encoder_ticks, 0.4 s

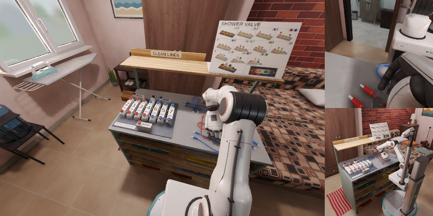R joints 0 38 88 -57 116 159, 526 -124 878, -2 -44 -90, -100 7 -1, 7, tips 24 46 153, 25 87 155, 9 61 105, -14 57 93, -30 56 84. Torso joints 470. Base. Head 14 43. Camera 22 176 1541, 71 17 -69, 23 -97 0
2051,2482,3044,1404,3367,3862,7,24,46,153,25,87,155,9,61,105,-14,57,93,-30,56,84,470,0,0,2048,2202,2542

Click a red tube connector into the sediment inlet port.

2114,2537,2935,1398,3475,3845,11,24,44,154,25,90,156,9,62,106,-14,57,93,-30,56,84,470,0,0,2048,2202,2542
